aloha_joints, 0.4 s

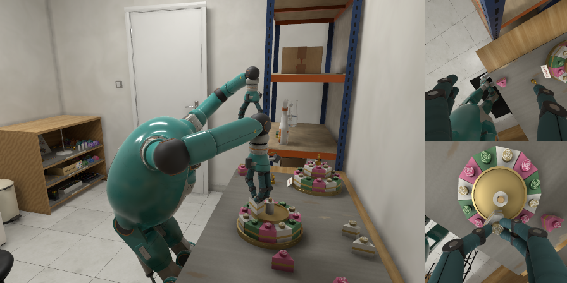R joints 109 93 -64 113 108 -98 100, 442 -314 147, 0 -1 -100, 62 -78 1, 11, tips 0 -14 145, 12 14 146, -12 13 146. L joints 148 94 -84 106 -58 113 12, 395 316 294, 0 1 -100, 80 -60 0, 126, tips 0 75 145, 12 -74 147, -12 -74 147. Torso joints 397. Base. Camera 446 -1154 541, -17 95 -25, 98 17 -1
[2.576, 1.643, -1.472, 1.853, -1.004, 1.975, 0.210, 1.00, 0.000, 0.075, 0.145, 0.012, -0.074, 0.147, -0.012, -0.074, 0.147, 1.895, 1.619, -1.119, 1.979, 1.882, -1.719, 1.747, 0.09, 0.000, -0.014, 0.145, 0.012, 0.014, 0.146, -0.012, 0.013, 0.146, 0.397, 0.000, 0.000, 0.000]

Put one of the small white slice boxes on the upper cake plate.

[2.576, 1.644, -1.472, 1.853, -1.004, 1.975, 0.209, 1.00, 0.000, 0.075, 0.145, 0.012, -0.074, 0.147, -0.012, -0.074, 0.147, 1.896, 1.605, -1.118, 1.974, 1.881, -1.713, 1.816, 0.00, 0.000, -0.007, 0.142, 0.012, 0.009, 0.145, -0.012, 0.007, 0.144, 0.397, 0.000, 0.000, 0.000]
